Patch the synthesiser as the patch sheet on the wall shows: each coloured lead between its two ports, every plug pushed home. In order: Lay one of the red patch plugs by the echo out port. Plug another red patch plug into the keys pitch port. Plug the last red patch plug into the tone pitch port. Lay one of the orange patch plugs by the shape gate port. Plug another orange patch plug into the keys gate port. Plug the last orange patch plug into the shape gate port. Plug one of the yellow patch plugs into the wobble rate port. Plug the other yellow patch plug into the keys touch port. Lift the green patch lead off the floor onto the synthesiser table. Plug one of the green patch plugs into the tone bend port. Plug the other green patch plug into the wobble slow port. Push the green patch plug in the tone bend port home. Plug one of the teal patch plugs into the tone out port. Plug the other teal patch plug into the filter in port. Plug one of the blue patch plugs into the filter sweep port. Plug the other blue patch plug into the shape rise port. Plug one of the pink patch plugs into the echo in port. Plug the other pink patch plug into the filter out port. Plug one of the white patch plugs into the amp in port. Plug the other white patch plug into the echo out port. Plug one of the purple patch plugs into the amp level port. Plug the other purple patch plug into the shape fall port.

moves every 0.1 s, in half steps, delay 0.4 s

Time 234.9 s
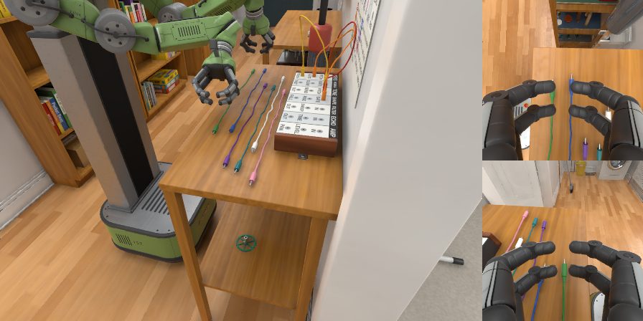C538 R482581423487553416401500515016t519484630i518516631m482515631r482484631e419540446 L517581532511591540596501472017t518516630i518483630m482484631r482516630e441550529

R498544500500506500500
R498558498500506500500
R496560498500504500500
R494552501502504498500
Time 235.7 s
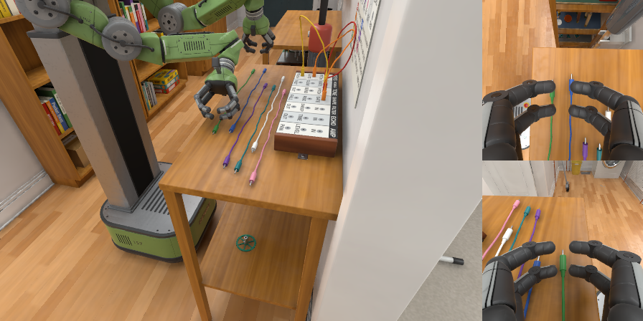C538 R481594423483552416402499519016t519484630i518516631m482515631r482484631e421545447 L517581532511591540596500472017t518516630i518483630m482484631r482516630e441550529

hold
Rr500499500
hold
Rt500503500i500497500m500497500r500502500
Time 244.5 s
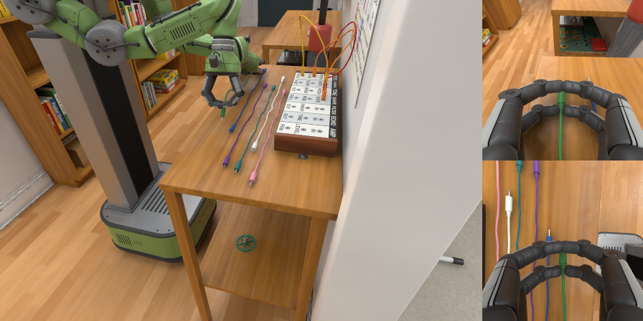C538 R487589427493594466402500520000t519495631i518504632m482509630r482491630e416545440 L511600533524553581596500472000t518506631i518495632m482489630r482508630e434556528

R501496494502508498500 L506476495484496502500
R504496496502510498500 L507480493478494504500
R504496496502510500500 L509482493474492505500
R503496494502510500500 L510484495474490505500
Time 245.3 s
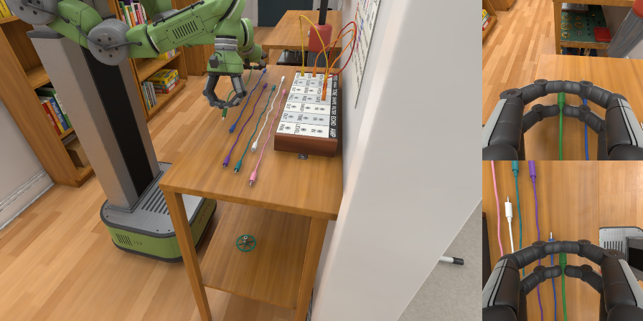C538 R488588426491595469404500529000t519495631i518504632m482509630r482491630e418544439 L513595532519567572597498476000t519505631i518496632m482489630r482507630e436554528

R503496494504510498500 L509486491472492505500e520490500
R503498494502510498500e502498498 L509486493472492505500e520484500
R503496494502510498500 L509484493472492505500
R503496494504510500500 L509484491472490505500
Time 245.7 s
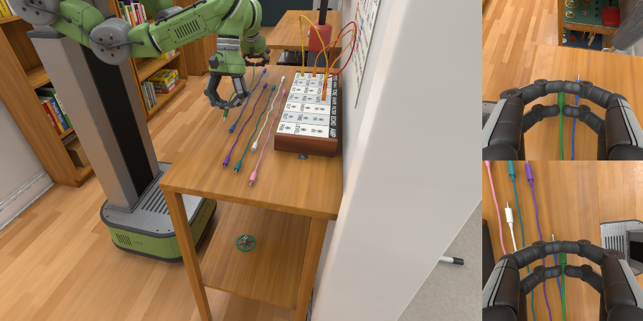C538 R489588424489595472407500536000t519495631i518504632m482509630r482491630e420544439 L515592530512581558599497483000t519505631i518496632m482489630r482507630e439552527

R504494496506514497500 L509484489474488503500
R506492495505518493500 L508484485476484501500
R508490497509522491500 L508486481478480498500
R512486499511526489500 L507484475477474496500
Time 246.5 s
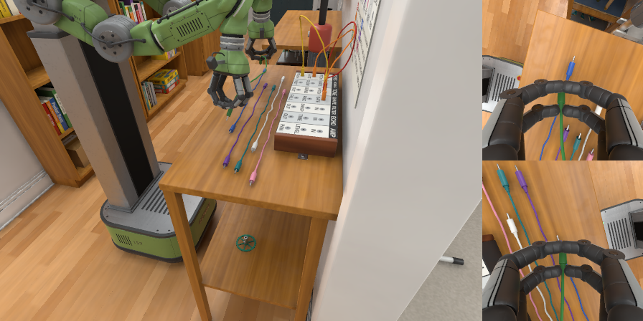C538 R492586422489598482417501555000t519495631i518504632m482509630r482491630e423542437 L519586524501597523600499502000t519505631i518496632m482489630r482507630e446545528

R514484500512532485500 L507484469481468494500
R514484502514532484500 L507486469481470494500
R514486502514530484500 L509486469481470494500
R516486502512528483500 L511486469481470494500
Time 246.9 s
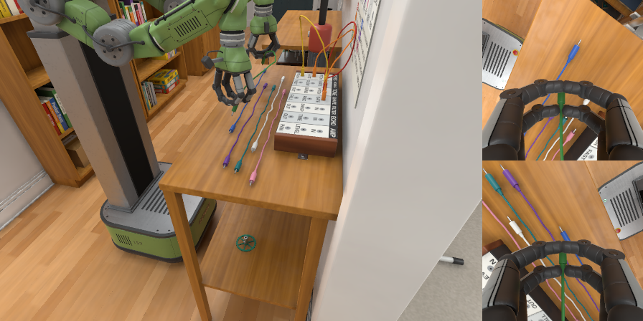C538 R495583422497600493431503573000t519495631i518504632m482509630r482491630e424544435 L521583517501600508597497525000t519505631i518496632m482489630r482507630e447541528

R519490504510528481500 L510488467483472492500
R521494506506524479500 L510490467487474489500
R523494508503522475500 L513494468489476489500
R523496508503520474500 L515496470489476489500
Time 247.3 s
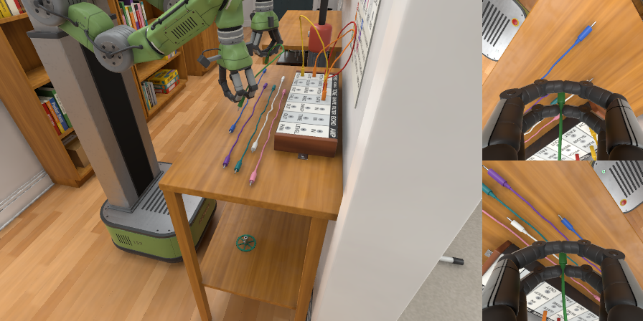C538 R499580423508600503451502587000t519495631i518504632m482509630r482491630e424548434 L523580510506600495588498547000t519505631i518496632m482489630r482507630e447540529

R523496508503520474500 L517496468491476487500
R523496508503520474500 L515494468493476487500
R523496510503520474500r500527478 L515494468491476487500
R523496510503520474500 L516496466491478487500
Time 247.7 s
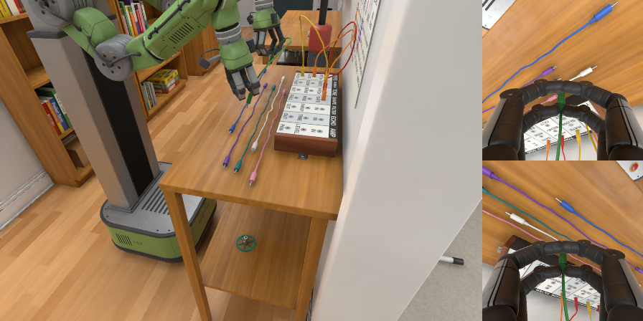C538 R504578424524597505468503595000t519495631i518504632m482509630r482491630e422554434 L526578502514598486577498564000t519505631i518496632m482489630r482507630e446541528

R525496509503520474500m500473478 L516496466491478487500
R525498507503520474500 L517494468491476487500
R525498507503520474500 L517496468491476487500
R525496507503520474500 L517496468491476487500
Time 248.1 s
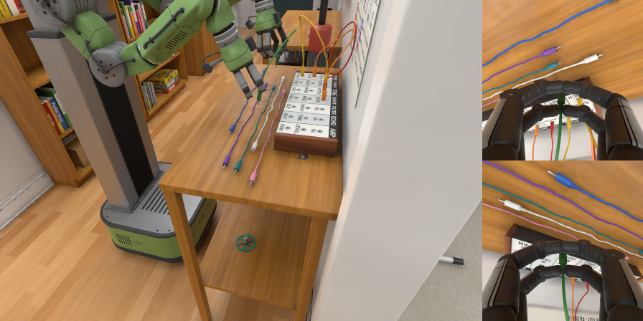C538 R510577426543590502484506599000t519495631i518504632m482509630r482491630e416558435 L530577495526595483564496577000t519505631i518496632m482489630r482507630e445542528

R525496507503520474500 L516494466491476489500
R525496507501520474500 L518496466493478489500
R521498508502518478500 L523496469493480489500
R517498506502514482500 L531500472493484491500
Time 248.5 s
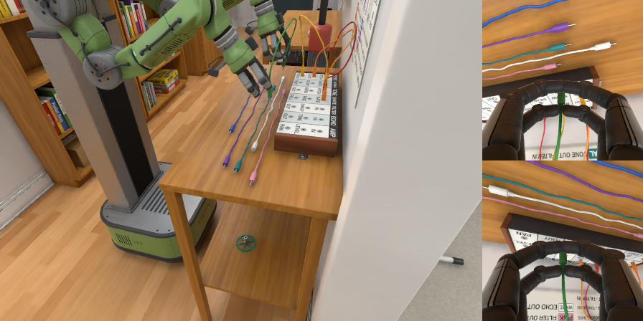C538 R517577427559580496500505600000t519495631i518504632m482509630r482491630e411560437 L535577488537591483549497587000t519505631i518496632m482489630r482507630e444544526

R510498503500508486500 L540504476495490492500
L548506479498494496500
L550510482
L545514487
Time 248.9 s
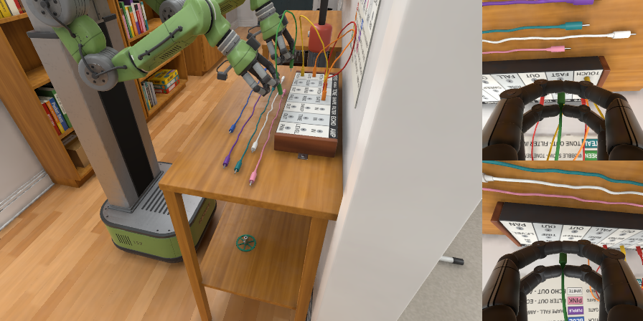C538 R523575429572569488515501599000t519495631i518504632m482508630r482491630e407561438 L540576481547587485533499594000t519505631i518496632m482489630r482507630e445545524

L533514492500500498500
L520514496
L508510499
hold
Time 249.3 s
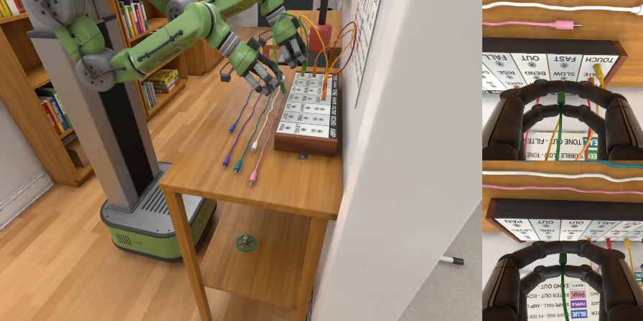C538 R525575429575564485519500598000t519495631i518504632m482508630r482491631e405561438 L550578476550585485528500596000t519505631i518496632m482489630r482507630e453544520

hold
L498500500
hold
hold
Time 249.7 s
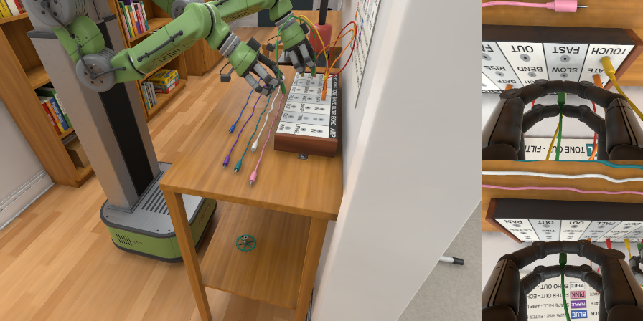C538 R525575429575564485519500598000t519495631i518504632m482508630r482491631e405561438 L556581474551585485528500596000t519505631i518496632m482489630r482507630e456543518

hold
L500500502
L502504504
L503506506
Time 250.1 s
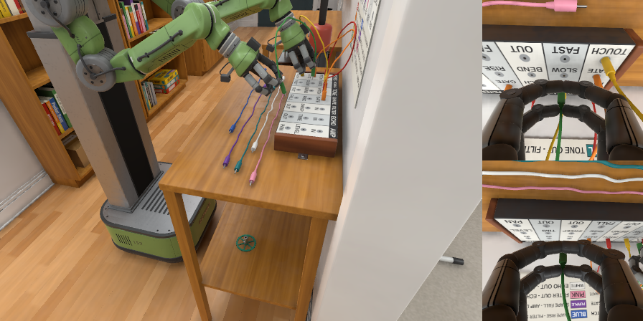C538 R525575429575564485519500598000t519495631i518504632m482508630r482491631e405561438 L556581474551585485528500596000t519505631i518496632m482489630r482507630e456543518

L500504504500500498500
L500506502
L498508502
L498508502
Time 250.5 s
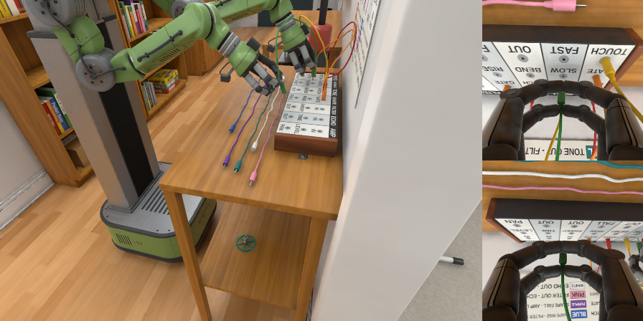C538 R525575429575564485519500598000t519495631i518504632m482508630r482491631e405561438 L556582474551585485528500596000t519505631i518496632m482489630r482507630e457543518

L498508500
L498510500
L498510500
L498510500
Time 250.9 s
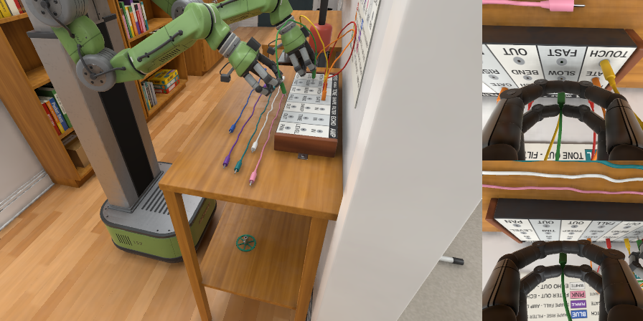C538 R525575429575564485519500598000t519495631i518504632m482508630r482491631e405561438 L556584475551585485528500596000t519505631i518496632m482489630r482507630e456544518

L496510500
L496510500
hold
hold
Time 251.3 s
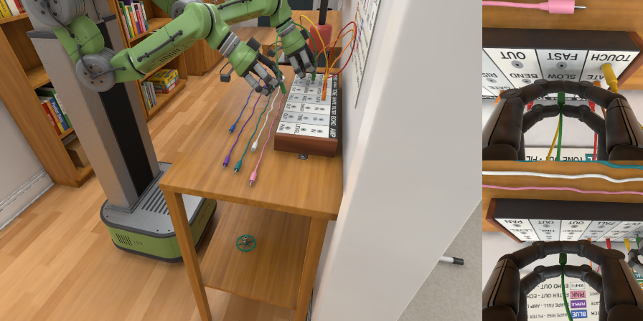C538 R524575429575564485519500598000t519495631i518504632m482508630r482491631e405561438 L556585475552584485528500596000t519505631i518496632m482489630r482507630e456544518

hold
hold
L498510502
L498518502
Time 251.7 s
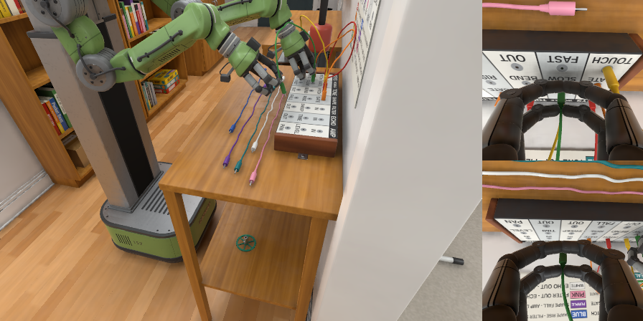C538 R525575429575564485519500598000t519495631i518504632m482508630r482491631e405561438 L556586475552584485528500596000t519505631i518496632m482489630r482507630e456545519

L498526502
L498532502
L496534502
L494530503r500473479
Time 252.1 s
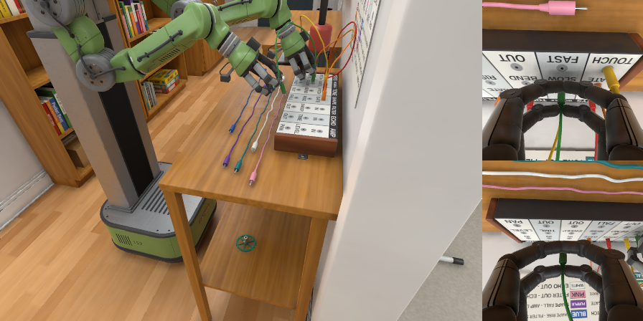C538 R524575429575564485519500598000t519495631i518504632m482508630r482491631e405561438 L556587475552584485528500596000t519505631i518496632m482489630r482507630e456545519

L492530503
hold
L494520503
R502500500 L494512503
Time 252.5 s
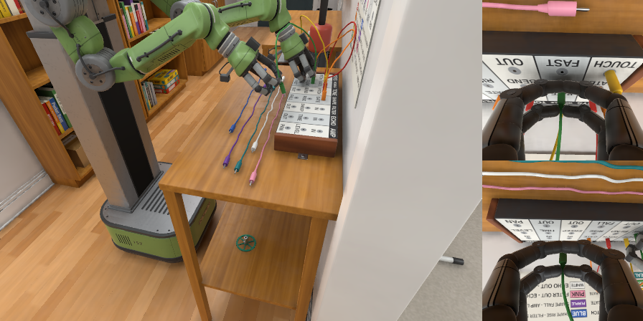C538 R524575429575564485519500598000t519495631i518504632m482508630r482491631e405561438 L557588475553583485528500596000t519505631i518496632m482489630r482508629e456545519

L496506502
L498502502
L498500502
Lr500473478
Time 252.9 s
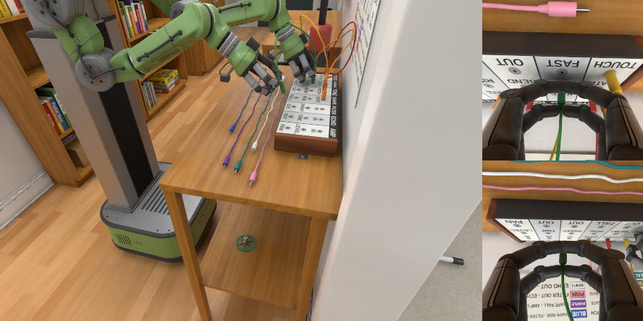C538 R524575429575564485519500598000t519495631i518504632m482508630r482491631e405561438 L557588475553584485528500596000t519505631i518496632m482489630r482507630e455545519

hold
hold
L498502500t500483486i500526477m500525481r500476481
Lt500493493i500513488m500515490r500487490
Lt500506498i500495497m500501498r500503498
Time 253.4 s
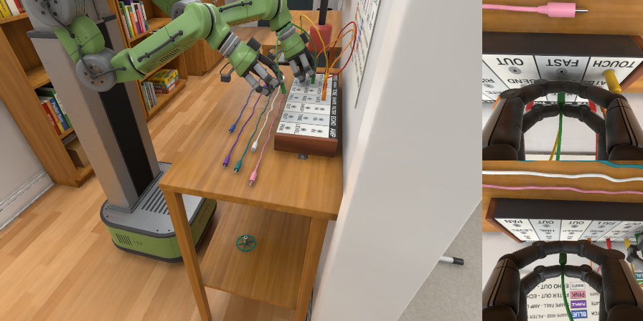C538 R525575429575564485519500598000t519495631i518504632m482508630r482491631e405562438 L556588475552584485528500596000t519505631i518496632m482489630r482507630e456545519

Lt500511500i500488499m500495500r500509500
Lm500494501r500510501
Lm500493502
Li500497501m500497501r500503501
hold
L496494502m500501500r500499500
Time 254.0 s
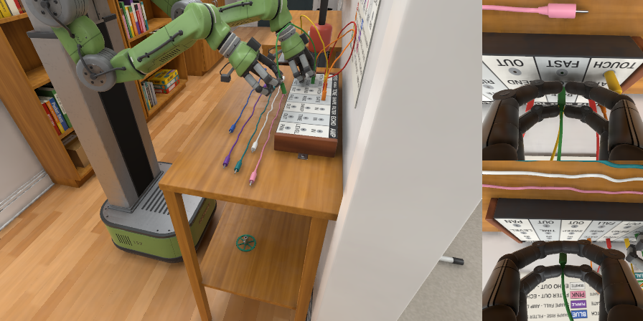C538 R525575429575564485519500598000t519495631i518504632m482508630r482491631e405561438 L556588475551585485528500596007t519512630i518490629m482488629r482512629e456545519

L490486503
R501498512500502502500 L479478506
R508498533501504508500 L463472510
R516496555502504514500 L450470518
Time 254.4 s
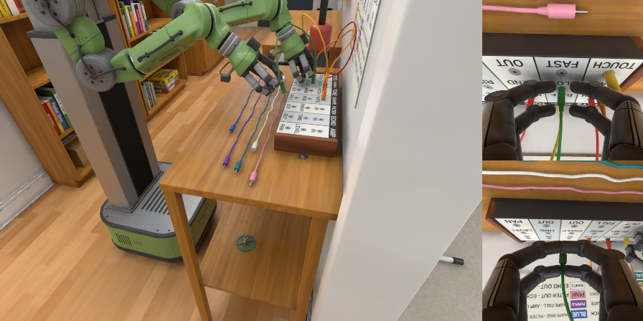C538 R525575429575564485519500598000t519495631i518504632m482508630r482491631e405561438 L556588475551585485528500596016t519516631i518484631m482483631r482517631e456545519

R524494572502504520500 L443470528498500498500
R527494582503506524500 L451474546495500494500
R528496588503508526500 L471480564491500491500
R529496585505506524500m500476481 L492486577487502487500
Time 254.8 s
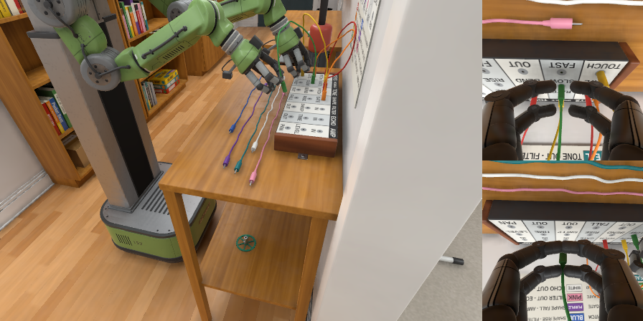C538 R526575434572567484521500598000t519495631i518504632m482508630r482491631e408561439 L551583477552584485528500596016t519516631i518484631m482484631r482516630e452545520

R531496579504506522500 L510492589482502484500
R533498563502504520500 L520494594482500482500
R539500542502502514500 L524492592482500482500
R546504515503502508500 L521492580484500484500
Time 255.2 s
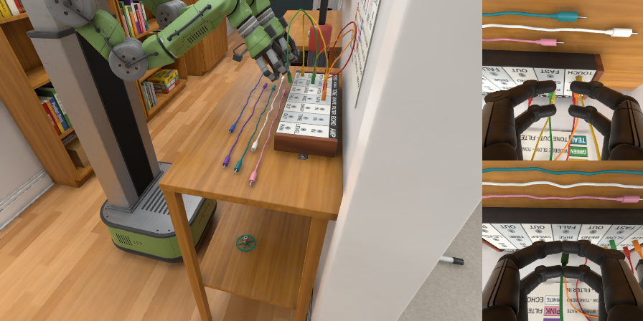C538 R532575451559579483525503597000t519495631i518504632m482506629r482493630e424557444 L542578488556581481528503596016t519516631i518484631m482484631r482516630e440547527

R550508497 L515494567488500485500
R547510487 L509496543493500489500
R537512486 L504496520
R527512487
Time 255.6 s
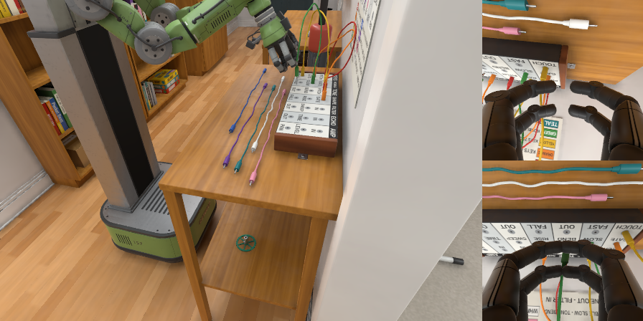C538 R540576463548586482528505596000t519495631i518504632m482506629r482493630e440550451 L548576507565570470530513594016t519516631i518484631m482484631r482516630e432550532

R515514492
R508510495
hold
hold
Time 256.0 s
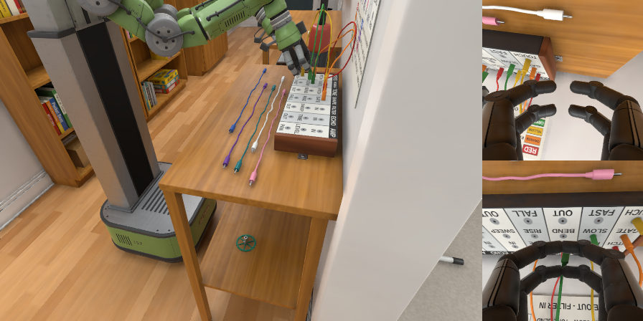C538 R550578461547587482528504596000t519495631i518504632m482506629r482493630e448545452 L550576515569564466531516594016t519516631i518484631m482484631r482516630e431551533

hold
hold
hold
R498496498 L498498496
hold
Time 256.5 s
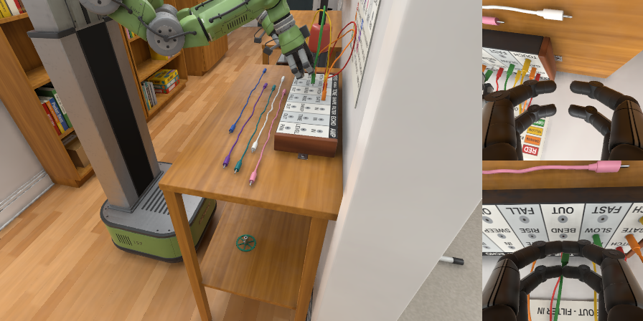C538 R552580461547586483528504596000t519495631i518504632m482506629r482493630e449544452 L550576515569564466531516594016t519516631i518484631m482484631r482516630e431551533

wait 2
R496502496492500503500
R494502497487498507500
R494502499485498508500
R494502499487500505500
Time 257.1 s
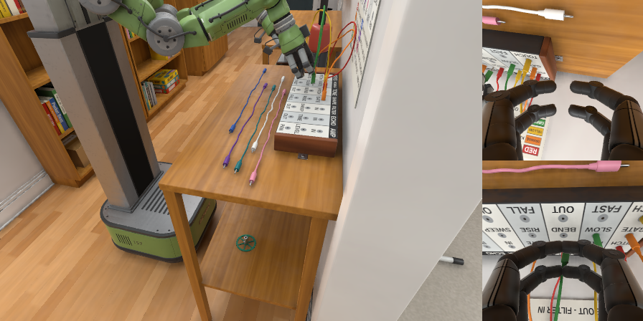C538 R552580460547586483528504596000t519495631i518504632m482506629r482493630e449544452 L550576515569564466531516594016t519516631i518484631m482484631r482516630e431551533

R494506499
R496508498r500526478
R498508498500500500500
R498506500
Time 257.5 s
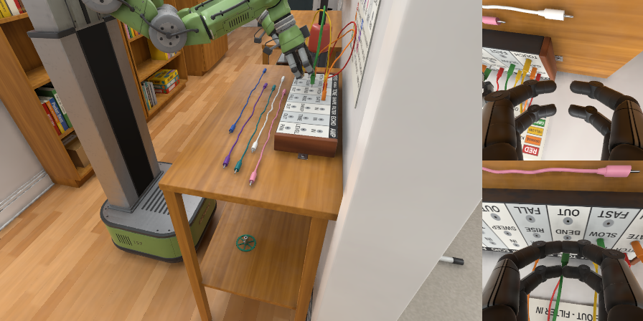C538 R551581460544586475527514595000t519495631i518504632m482506629r482493630e451543453 L550576515569564466531516594016t519516631i518484631m482484631r482516630e431551533

R498508500
R498510498
R498510498
R496512498
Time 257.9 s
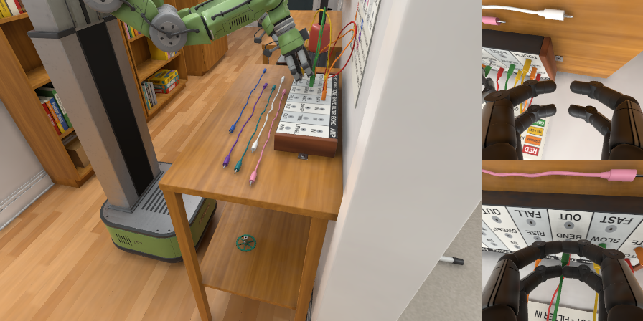C538 R550583460543586473527516595000t519495631i518504632m482506629r482492630e451543454 L550576515569564466531516594016t519516631i518484631m482484631r482516630e431551533

hold
hold
hold
hold
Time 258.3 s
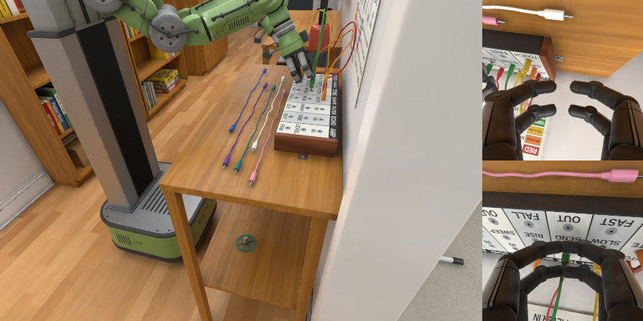C538 R551584460544586473527516595000t519495631i518504632m482506628r482492630e451543454 L550576515569564466531516594016t519516631i518484631m482484631r482516630e431551533

L498498498
Ri500470473
Rt499513489i500479482m500484488r500519485
Rt499500496i500496493m500498497r500505495
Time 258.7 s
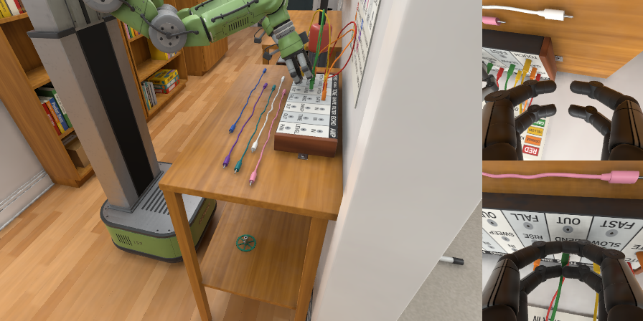C538 R551585460544586473527516595000t519495631i518504632m482506628r482492630e450543454 L550576515569564466531516594016t519516631i518484631m482484631r482516630e431551533

Rt500490500i500510499m500509502r500493500
Rt500490501i500512500m500511503r500491501
Rm500512503r500490501
Rm500505502r500495501
Rt500499500i500502500m500501500r500499500
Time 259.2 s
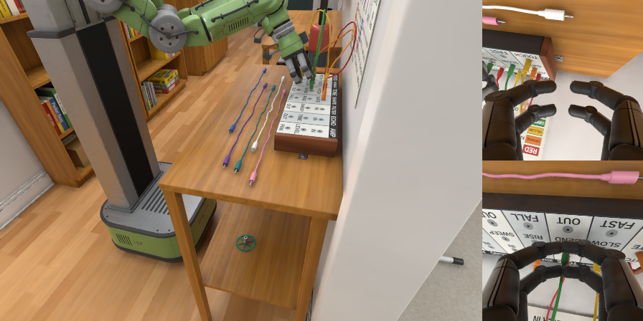C538 R550585460543586473527516595000t518494630i518504631m482506628r482492630e450543454 L550576515569564466531516594016t519516631i518484631m482484631r482516630e431551533

hold
hold
hold
R500500500508500495500
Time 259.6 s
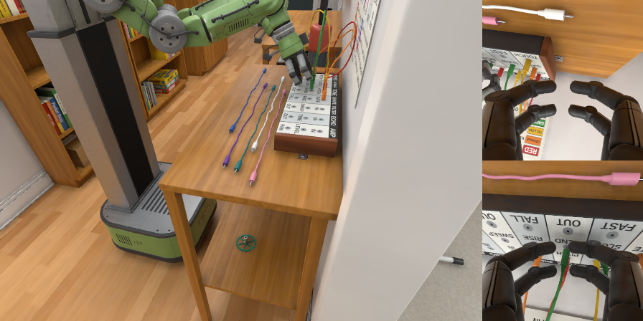C538 R550586460543586473527516595015t518484631i518515631m482517631r482483630e450543454 L550576515569564466531516594016t519516631i518484631m482484631r482516630e431551533

R504502500515500490500
R504504498519500488500
R504504500519500490500
R502500500511500493500
hold
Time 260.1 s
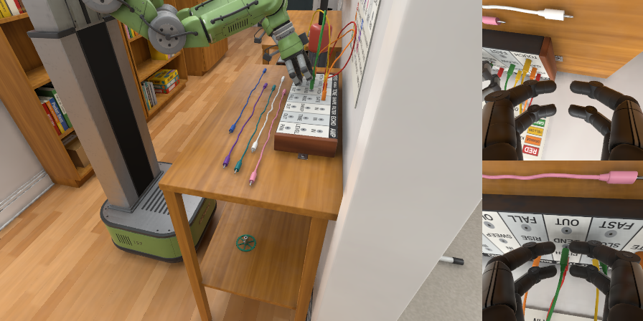C538 R551586460545586477527512596016t518484631i518516631m482517631r482484630e450544453 L550576515569564466531516594016t519516631i518484631m482484631r482516630e431551533

hold
R498498500
hold
hold
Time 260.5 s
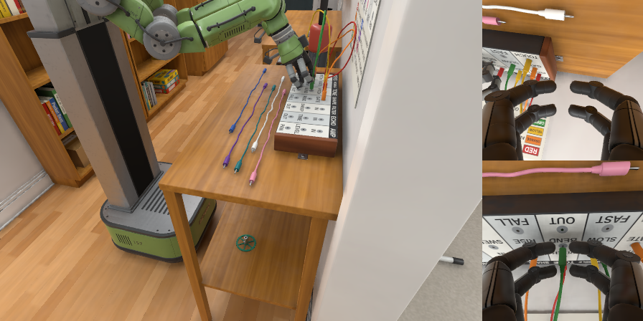C538 R552586460550585485528501596016t518484631i518516631m482517631r482484630e447546451 L550576515569564466531516594016t519516631i518484631m482484631r482516630e431551533

Rt500506500i500495500m500495500r500505500
hold
Ri500495500m500495500r500505500
Rt500504500i500495500m500495500r500505500
Ri500495500m500495500r500505500
Rt500503500i500495500m500495500r500505500
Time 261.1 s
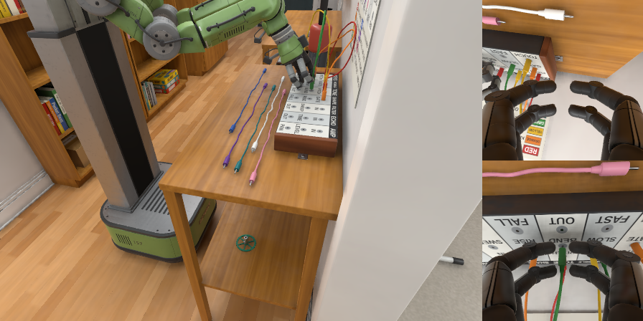C538 R552586460550585485528500596014t518485631i518515631m482516631r482485630e447546450 L550576515569564466531516594016t519516631i518484631m482484631r482516630e431551533

Rt500504500i500495500m500500499r500500499
Rt500502499i500497498m500496498r500504498
Rt500503497i500494496m500493496r500507496
hold
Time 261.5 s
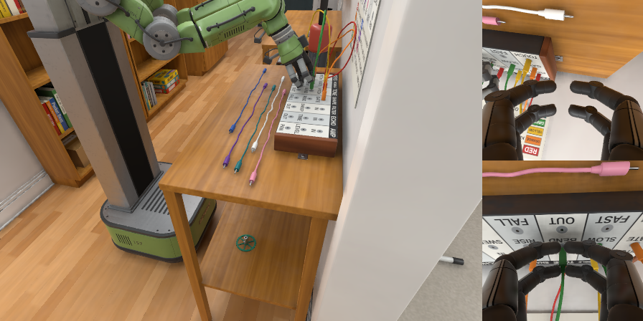C538 R552586460550585485528500596001t518492631i518509631m482510631r482490631e447546450 L550576515569564466531516594016t519516631i518484631m482484631r482516630e431551533

hold
Rt500503498i500494497m500492496r500508496
Rt500504498m500491496r500509496
Ri500493496m500490495r500510495
